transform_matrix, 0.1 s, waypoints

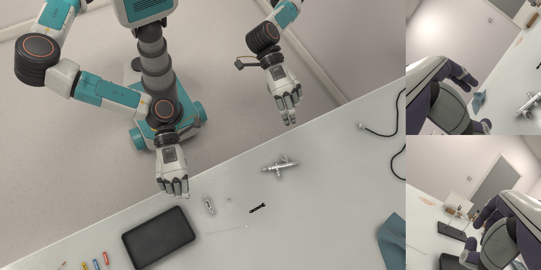R 732 -179 1027, 60 -8 -80, 76 -26 60, 3, tips 17 32 104, 18 63 105, 7 36 87, -8 31 78, -18 32 70. L 651 164 1046, 59 9 -80, -78 29 -55, 55, tips 15 -13 122, 23 -83 123, 6 -83 123, -8 -31 78, -18 -32 70. Camera 1019 -265 1928, -42 20 -89, 45 89 -1
right matrix: 0.256 0.758 0.600 0.732 0.962 -0.264 -0.076 -0.179 0.100 0.596 -0.797 1.027; gripper: 0.003; thumb: 0.017 0.032 0.104; index: 0.018 0.063 0.105; middle: 0.007 0.036 0.087; ring: -0.008 0.031 0.078; little: -0.018 0.032 0.070
left matrix: -0.184 -0.783 0.595 0.651 -0.952 0.294 0.092 0.164 -0.247 -0.549 -0.799 1.046; gripper: 0.055; thumb: 0.015 -0.013 0.122; index: 0.023 -0.083 0.123; middle: 0.006 -0.083 0.123; ring: -0.008 -0.031 0.078; little: -0.018 -0.032 0.070

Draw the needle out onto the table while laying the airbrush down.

right matrix: 0.257 0.769 0.586 0.732 0.962 -0.264 -0.075 -0.181 0.097 0.583 -0.807 1.026; index: 0.018 0.063 0.104; middle: 0.007 0.036 0.086; little: -0.018 0.033 0.071
left matrix: -0.190 -0.779 0.598 0.651 -0.950 0.300 0.089 0.163 -0.249 -0.551 -0.796 1.045; gripper: 0.056; thumb: 0.015 -0.012 0.122; middle: 0.006 -0.082 0.123; ring: -0.008 -0.031 0.077
